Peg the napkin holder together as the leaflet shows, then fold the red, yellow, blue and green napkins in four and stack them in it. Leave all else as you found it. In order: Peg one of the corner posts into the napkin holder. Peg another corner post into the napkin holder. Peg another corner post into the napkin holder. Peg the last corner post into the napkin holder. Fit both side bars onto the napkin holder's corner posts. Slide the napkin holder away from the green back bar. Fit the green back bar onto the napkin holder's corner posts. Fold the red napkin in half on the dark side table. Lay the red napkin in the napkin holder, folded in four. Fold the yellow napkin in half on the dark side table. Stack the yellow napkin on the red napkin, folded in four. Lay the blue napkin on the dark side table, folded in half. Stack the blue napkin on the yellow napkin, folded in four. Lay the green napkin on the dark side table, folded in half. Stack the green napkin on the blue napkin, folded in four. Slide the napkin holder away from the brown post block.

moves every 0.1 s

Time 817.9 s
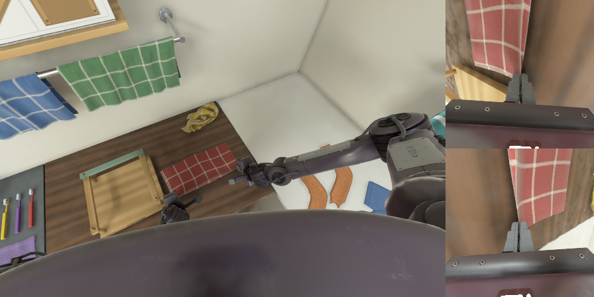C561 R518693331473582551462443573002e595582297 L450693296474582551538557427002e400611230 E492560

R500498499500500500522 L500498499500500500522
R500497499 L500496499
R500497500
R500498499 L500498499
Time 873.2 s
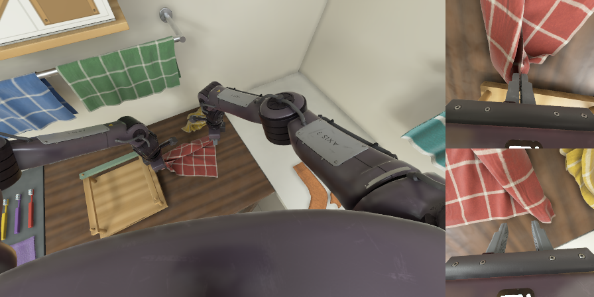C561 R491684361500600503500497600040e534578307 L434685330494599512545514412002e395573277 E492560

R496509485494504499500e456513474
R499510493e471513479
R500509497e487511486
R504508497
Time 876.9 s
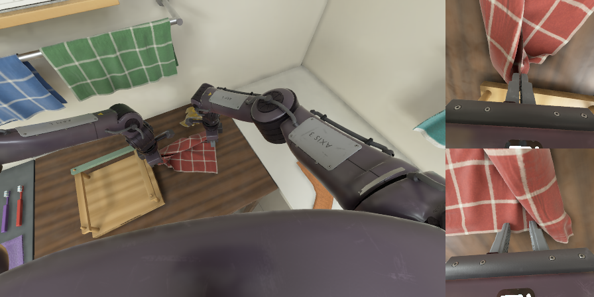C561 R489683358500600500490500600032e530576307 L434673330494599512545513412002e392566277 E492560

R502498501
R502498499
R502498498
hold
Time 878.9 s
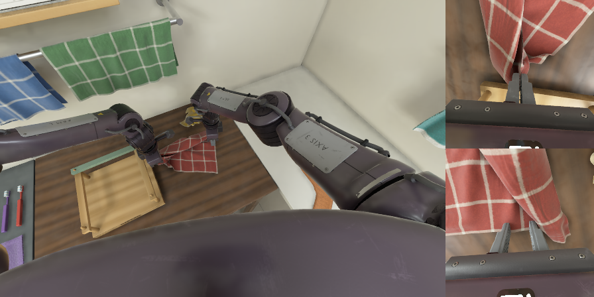C561 R489683359500600500490500599032e528576306 L434673330494599512545513412002e392566277 E492560

hold
hold
R502499497
R502501497
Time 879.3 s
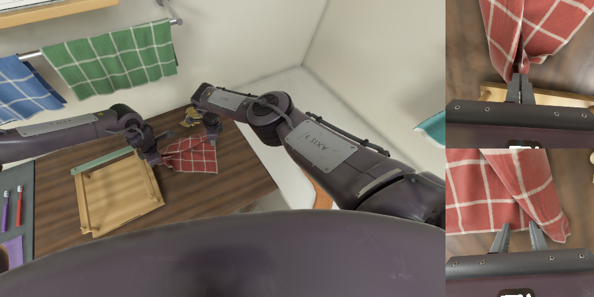C561 R489683359500600500490500600032e528576305 L434673330494599512545513412002e392566277 E492560

R502502497
R502501497
R502501496
R503501497500500500495
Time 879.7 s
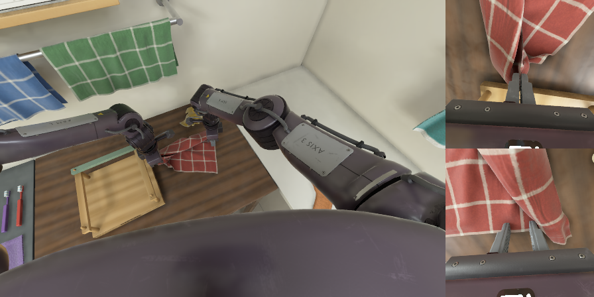C561 R489684360500600500490500600032e526578304 L434673330494599512545513412002e392567277 E492560

R503502497
hold
hold
R503501496500500501496
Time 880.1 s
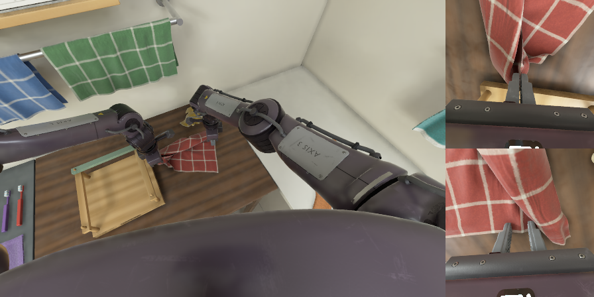C561 R489684360500600500490500600023e524579303 L434673331494599512545513412002e392567277 E492560

hold
R503501496500500500496
hold
R503501495500500500496
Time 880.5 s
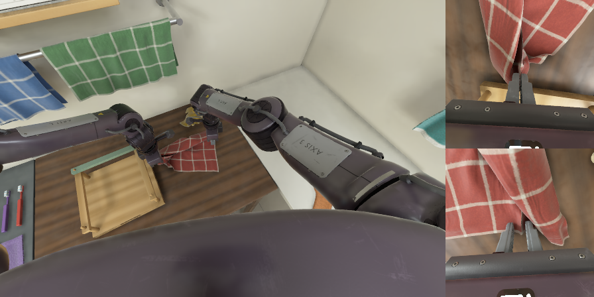C561 R489684360500600500490500600015e525578304 L434673330494599512545513412002e392567277 E492560

hold
R503501496500500500496
hold
R503501496500500500496
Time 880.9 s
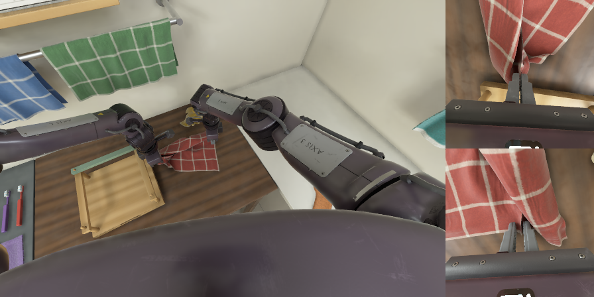C561 R489684360500600500490500600006e525578304 L434673330494599512545513412002e392567277 E492560

hold
R503501496500500500497
hold
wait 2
R503502496500500500497
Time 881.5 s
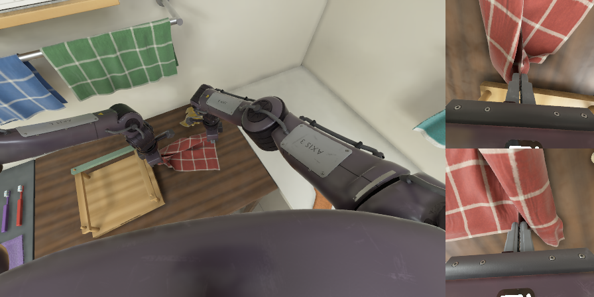C561 R489684360500600500490500600002e525578304 L434673330494599512545513412002e392567277 E492560

R503501496500500500504
hold
hold
hold
hold
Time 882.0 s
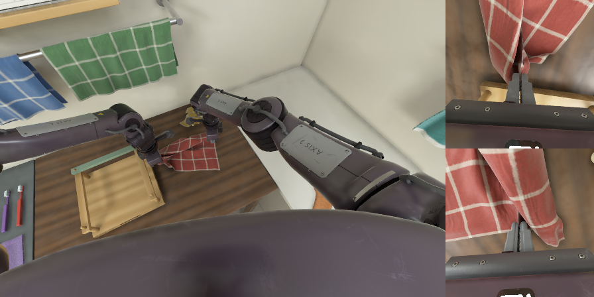C561 R489684360500600500491500600002e525578304 L434673330494599512545513412002e392567277 E492560

hold
R505497495500499500500 L501496498
R505491495500497500500 L502493497499499499500
R506484496500496500500 L503489496
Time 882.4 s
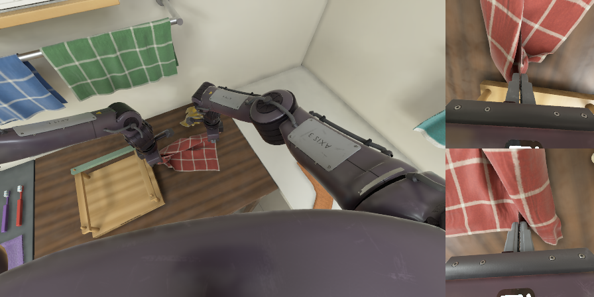C561 R490682359500600500488500599002e529576306 L434671330495599511546512412002e392566276 E492560

R507479495500495500500 L504486495498500499500
R507476495500495501500 L504485495498500499500
R506476495499495501500 L503486494497500499500
R506477496499495500500 L503486494497500499500
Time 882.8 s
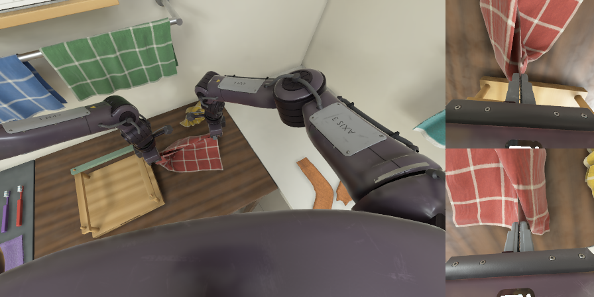C561 R492673358500600500481500598002e540568312 L435666328496600508546509412002e390564276 E492560

R506478497500495500500 L503486495498500499500
R506479497500495500500 L503486495498500499500
R506479497500495500500 L503487495498500499500
R506478496500495500500 L504487494497500499500
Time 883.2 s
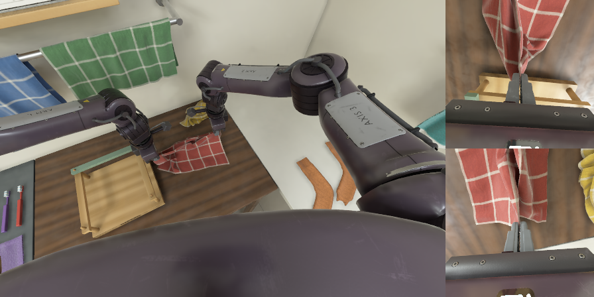C561 R494663357500600500473500596002e546562315 L436660326498600504546504411002e389561275 E492560

R506478496500495500500 L505486493497500499500
R508479494500495500500 L505486493498499499500
R509480492499496500500 L505487492498499499500
R509481491499496500500 L506486490
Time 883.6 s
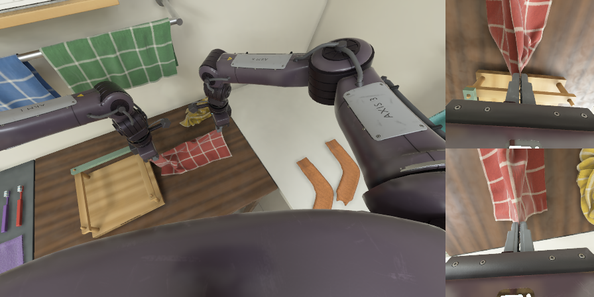C561 R497654355500600500466500594002e553556316 L438654323500600501547501412002e388559274 E492560

R510483489500496500500 L506484488
R512485487500497500500 L507484486e498487500
R513486485500498500500 L508486485e500485502
R513486486500497500500e515488500 L508486486e500483502
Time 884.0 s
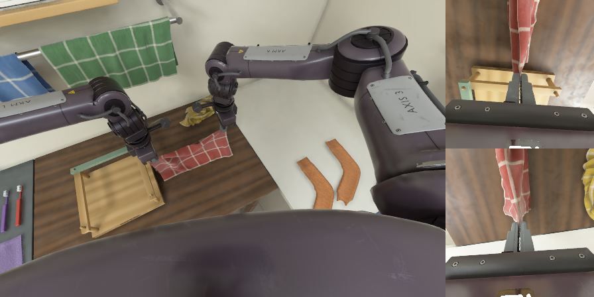C561 R502646350500600500462500592002e561552316 L441647317500600501547501412002e387554273 E492560

R512486486500497500500e514484499 L508486485e500484502
R512487485500497500500e512484498 L508487486e500489499
R512487485499497500500e512487497 L508487485e500489501
R512487486e513491497 L508487485e501485501
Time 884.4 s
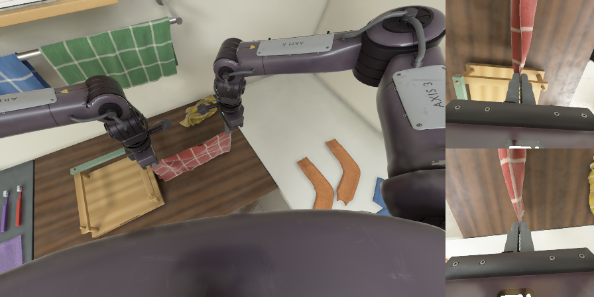C561 R506641344500600500458500591002e568544315 L443642312500600501547501412002e386548273 E492560

R513487485500498500500e514492497 L508486486e503483501
R512486485500497500500e512487496 L509486485e503483501
R512487486500497500500e509484496 L508487485e501488499
R509490489500498500500e508487496 L505490489
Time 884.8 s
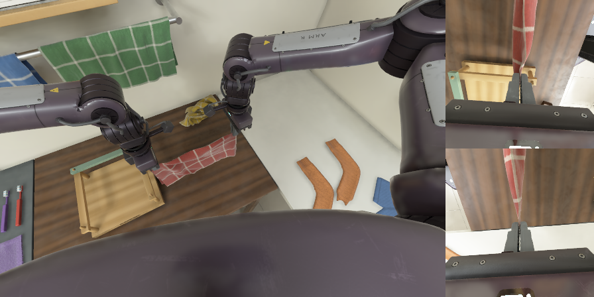C561 R511635338500600500454500589002e575539313 L447636305500600501547501412002e386541273 E492560

R505494493 L503494493
R503497497499499500500 L502497496
hold
hold
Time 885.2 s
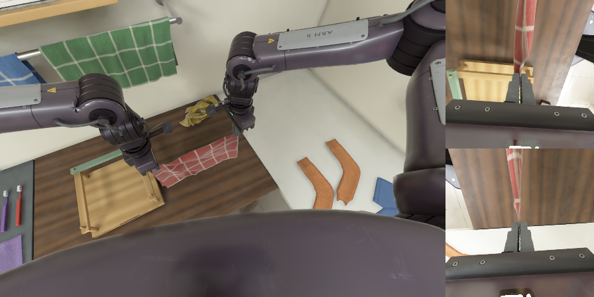C561 R512634337500600499454500589002e577537312 L447635304500600500547500412002e386540272 E492560

R500499498
hold
hold
hold
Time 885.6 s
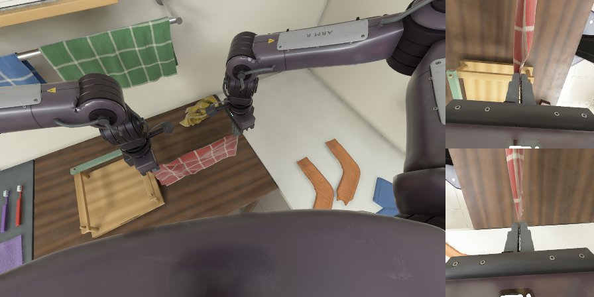C561 R512634337500600499453500589002e576537312 L447635304500600500547500412002e386540272 E492560

hold
hold
R500500500
R499500500
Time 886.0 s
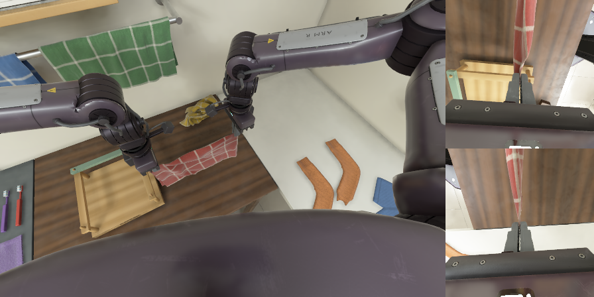C561 R512634337500600499454500589002e576537312 L447635304500600500547500412002e386540272 E492560

R499500500
hold
hold
hold
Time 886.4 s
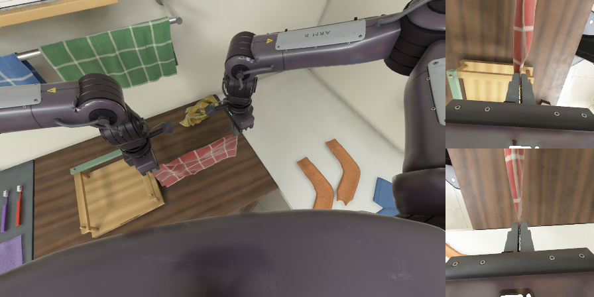C561 R512634337500600499453500589002e576537312 L447635304500600500547500412002e386540272 E492560

hold
hold
hold
hold
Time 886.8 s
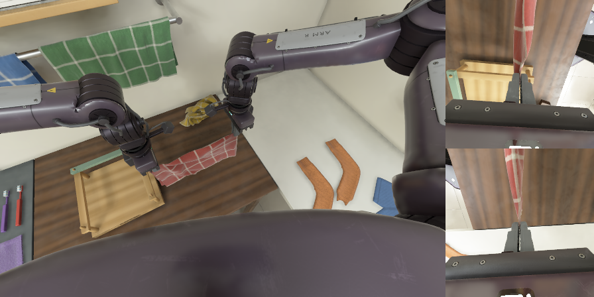C561 R512634337500600499453500589002e576537312 L447635304500600500547500412002e386540272 E492560

hold
R504500494500500499500 L503500494499500500500
R507501489499500499500 L506501489498500499500
R511502484498500499500 L510502483498500498500
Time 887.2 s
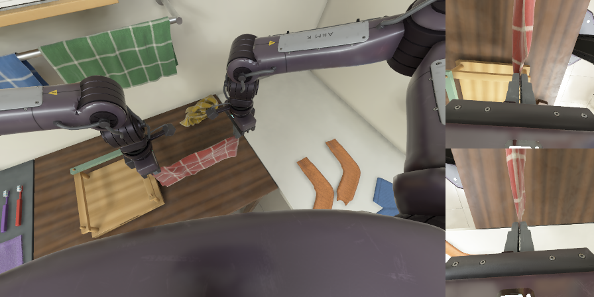C561 R513635335501600499454501589002e577537312 L449635302501600499547499412002e386541272 E492560

R514503480496500498500 L512502479497500498500e503497503
R515503478496500498500 L513502477496500498500e506492505
R515503478496500498500 L513503477496500498500e505496505
R514503478496500498500 L513503477496500498500
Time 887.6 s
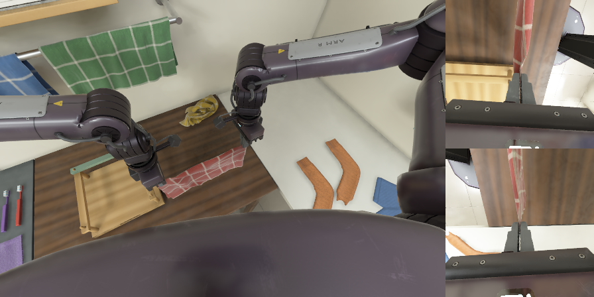C561 R519636327503600493454507588002e581538311 L454636293504600494547493412002e387539274 E492560

R514503478496500498500e506495497 L513503478496500498500
R513504480496500498500e504491497 L512504479496500498500
R511505482496500498500e501496499 L510506481496500498500
R508508486497500498500 L507508486497500498500
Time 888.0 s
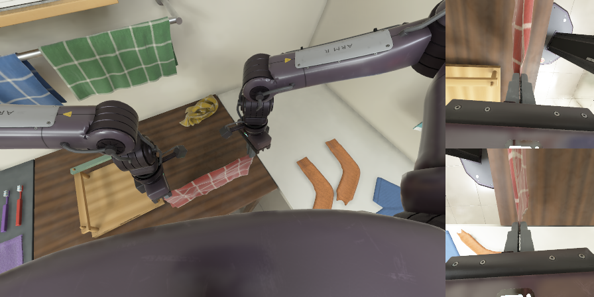C561 R525639318506599487454515588002e584536310 L459639284507599487546486412002e389542276 E492560

R505510491497500498500 L504510491498500499500
R502511497 L501511497498500499500
R499511502 L499511501e501511501
R497511505 L497510504e500510500
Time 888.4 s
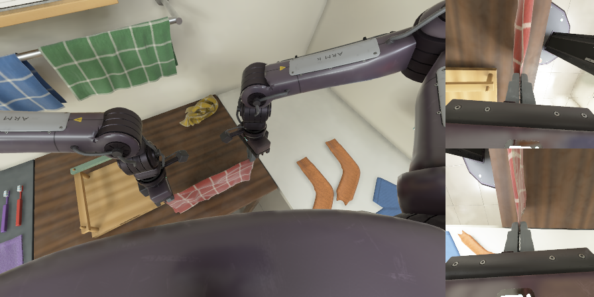C561 R525643317508599485454517587002e582539311 L460644283508599485546483413002e389545276 E492560

R497509506 L496510506
R497508507 L495509507
R496509507 L496509507
R496509508 L496509508
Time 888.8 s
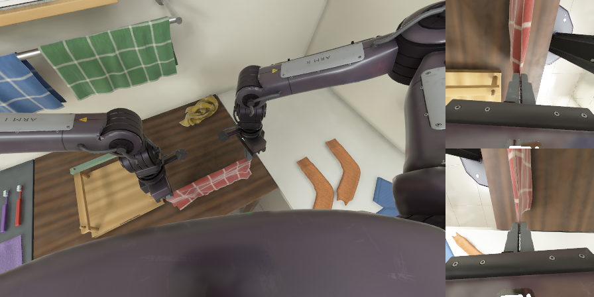C561 R523648321508598485454517587002e579541312 L458648287508599485546483413002e389548276 E492560

R496509509499500500500 L496509508499500500500
R495510508 L495509509
R495510508 L495510509
R495509509500500499500 L495510509499500499500
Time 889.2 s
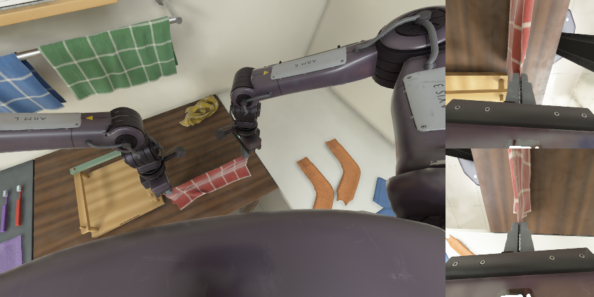C561 R521653325508598483454519587002e575544314 L455653291509598484546482413002e389550277 E492560

R495509509 L495509509
R495509509499500500500 L495509509
R496510509499500500500 L495510508499500500500
R496510509 L495510508
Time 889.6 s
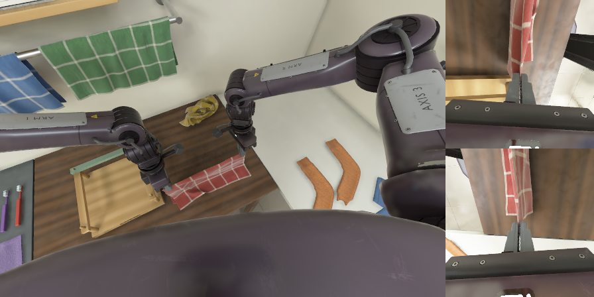C561 R519657329509598482455520587002e569547315 L453657295509598482546480413002e390552278 E492560

R496509509 L495509509
R496509509 L496509509
R495510509500500499500 L496509509
R495509509 L495509509500500500500
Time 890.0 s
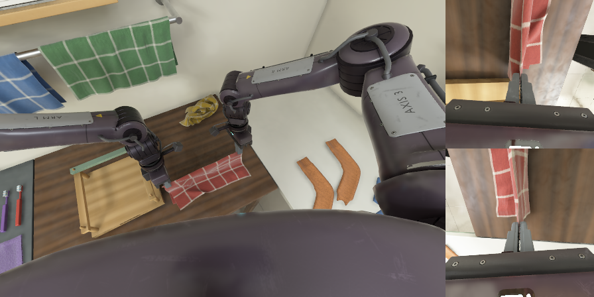C561 R516662334510598481455521587002e564551316 L451662300509598482546480413002e391554279 E492560

R495509509 L494510509
R496509509 L495510509
R496510509 L496509509e506502505
R495510509 L495509509e506502505
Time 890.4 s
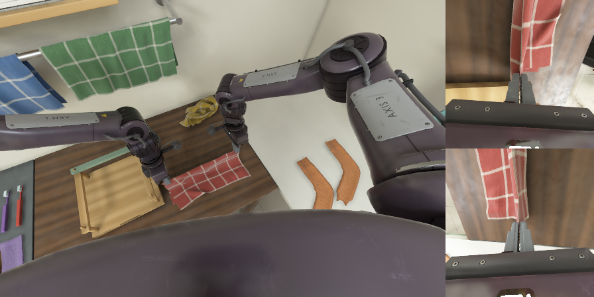C561 R515666337510598481455521587002e558555316 L449666303510598482546479413002e393556280 E492560

R495509509 L495510509e506504505
R496509509 L495510509e506505505
R496509509 L495508510
R496509508 L495508509
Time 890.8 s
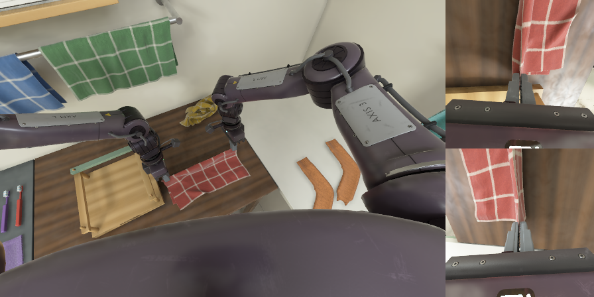C561 R512671342510598481455521587002e553558316 L446671309510598482546479413002e395557282 E492560

R496508508 L496508508
R496507508 L497508507
R497507507 L497507507
R497507506 L496507507
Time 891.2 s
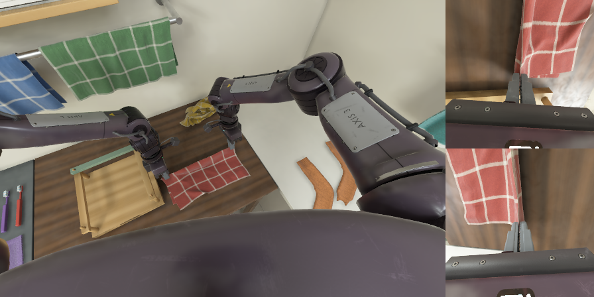C561 R510674346510598481455521587002e547562315 L445674312510598482546479413002e397559283 E492560

R497507507 L496507507
R497507507e483517493 L496507507
R497507507e482519492 L496507507
R498508506e478519490 L497507507
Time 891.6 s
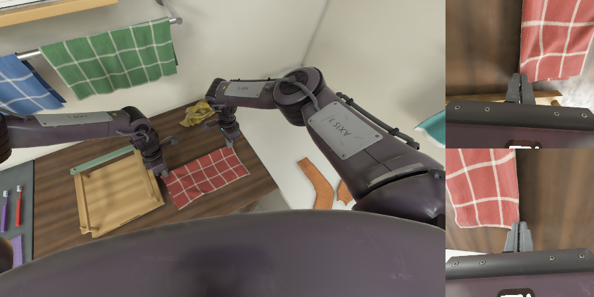C561 R508678350510598481455521587002e541568312 L442678315510598482546479413002e399561284 E492560

R497506506e476518489 L497506507
R498504504e479514490 L497504505
R499502502e484510491 L499503502
L500501501
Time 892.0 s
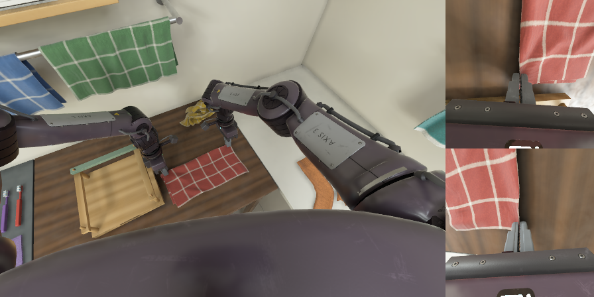C561 R507680352510598481455521587002e533573309 L441680318510598482546479413002e401563285 E492560

hold
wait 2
R502499497
R502499497500500500522 L501499499500500500522
R502498497 L501498499
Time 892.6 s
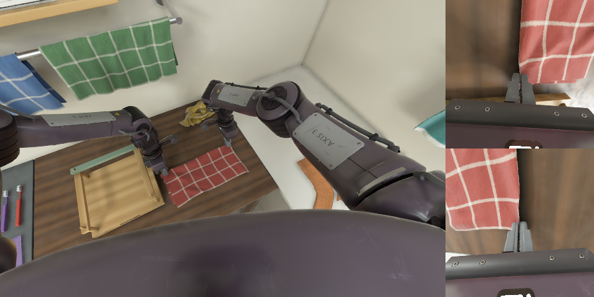C561 R507680353510598482455521587002e533573309 L441680318510598482546479413002e401563285 E492560

hold
R502497497 L501498499
L501498499
hold
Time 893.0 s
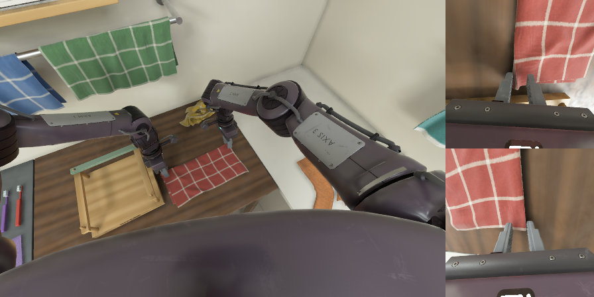C561 R507680353510598482455521587024e533573309 L441680318510598482546479413024e401563285 E492560

R502498499 L500498501
R500497502 L498498504
R498495505 L497496507
R496492506 L496492509
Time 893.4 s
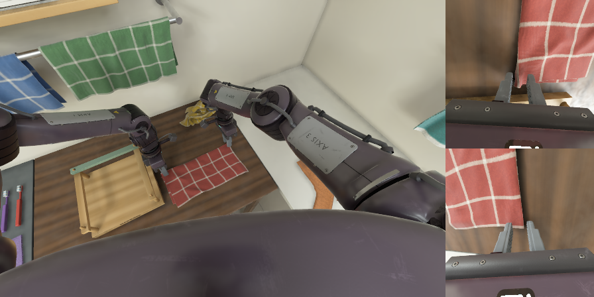C561 R506679355510598481455521587024e528575306 L440679320510598482546479413024e401562286 E492560

R497486505e492496498 L496487507
R500480502e504484507 L498481504
R503476498 L501477500
R504474494 L503474497
